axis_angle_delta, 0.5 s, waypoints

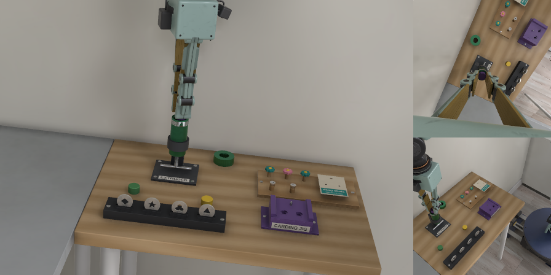R 730 -459 172, 0 0 -100, -32 95 0, 23. Camera 642 822 734, 2 -90 -44, -99 -7 10

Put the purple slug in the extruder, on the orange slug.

position: 0.0 0.0 -0.5; rotation: -0.81 0.58 -0.06 0.2; gripper: 3.9
